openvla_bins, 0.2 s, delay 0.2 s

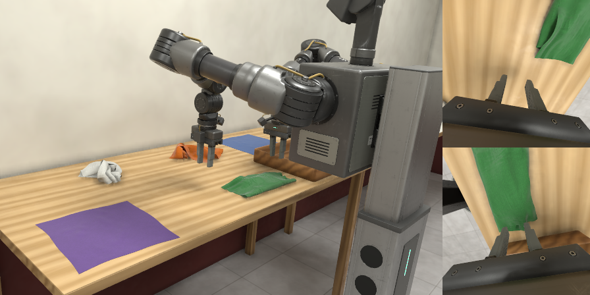R 212 25 1544, -5 97 26, -71 -21 67, 32. L -56 49 1410, -7 96 29, 72 25 -65, 39. Base. Camera 1346, 7 -96 -28

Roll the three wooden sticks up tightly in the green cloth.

133 139 138 129 128 128 80 149 138 127 128 128 128 81 128 128 128
